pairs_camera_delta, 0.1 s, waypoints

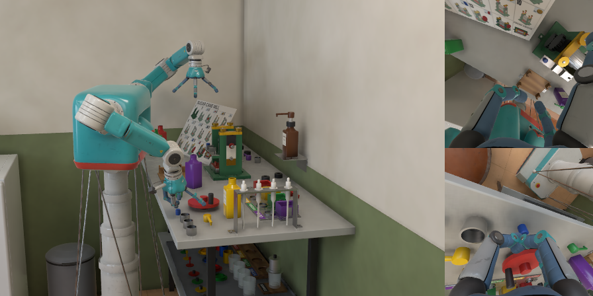R -160 201 1995, 3 85 52, 12 -52 84, 36, tips 0 -1 119, -6 0 105, 0 48 123, -97 0 107. L -125 -251 2662, -1 98 21, 100 0 5, 126, tips 0 98 105, -7 0 111, 0 -99 106, -46 0 123. Base. Camera 646, 0 -98 -21

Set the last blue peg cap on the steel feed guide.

R: position x=+0 y=+2 z=+0 grip=-16 thumb thumb_x=+0 thumb_y=+8 thumb_z=-6 index index_x=+11 index_y=+0 index_z=+8 middle middle_x=+0 middle_y=+0 middle_z=-1 ring ring_x=+0 ring_y=+0 ring_z=-1 | L: position x=+0 y=+0 z=+0 rotation rx=-0.3 ry=+0.0 rz=+0.1 thumb thumb_x=+0 thumb_y=+0 thumb_z=+0 index index_x=+0 index_y=+0 index_z=+0 middle middle_x=+0 middle_y=+0 middle_z=+0 ring ring_x=+0 ring_y=+0 ring_z=+0 | base forward=+0 left=+0 turn_left=+0.0
